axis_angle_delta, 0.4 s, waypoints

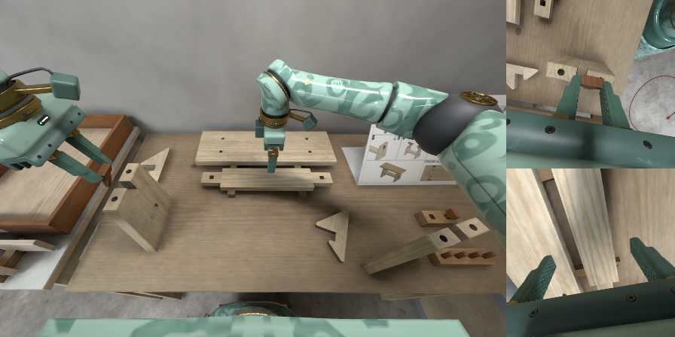R 523 -49 926, 0 0 -100, -100 1 0, 99. L 365 286 1060, 1 -23 -97, -100 0 -1, 27. Base. Head 0 52. Camera 156 1 1329, 61 0 -79, 0 -100 0

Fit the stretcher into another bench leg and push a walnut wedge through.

right position: 0.1 0.4 -13.2; rotation: -0.05 0.30 0.95 0.5
left position: 0.0 0.0 0.0; gripper: 0.0
base: 0.0 0.0 0.0
